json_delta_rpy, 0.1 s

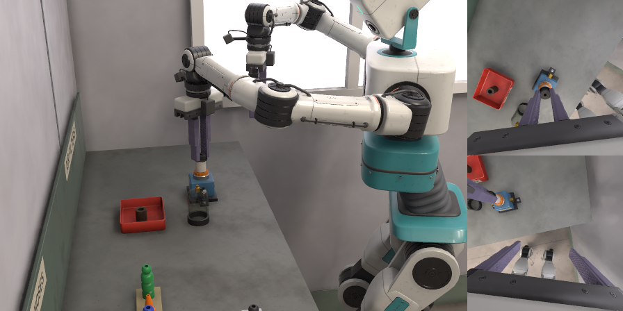R 438 -40 200, 0 0 -100, 0 -100 0, 128. L 560 159 123, 0 0 -100, -54 -84 0, 24. Camera 176 1584 748, 19 -90 -39, -98 -20 -1

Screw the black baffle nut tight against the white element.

{"left": {"grip": 0.31}}
